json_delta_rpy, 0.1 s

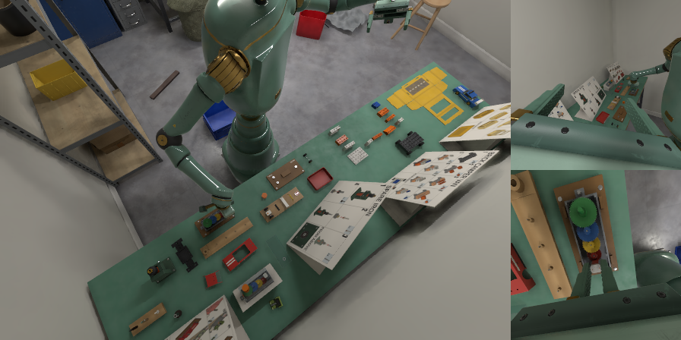R 183 -569 49, -3 -10 -99, -90 44 -2, 18. L 437 250 519, 17 -98 -7, -93 -14 -34, 110. Base. Camera 398 -698 1092, -17 34 -93, 87 49 2

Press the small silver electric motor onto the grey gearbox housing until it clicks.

{"right": {"position": {"x": 0.4, "y": 0.3, "z": 4.8}, "grip": 0.08}}
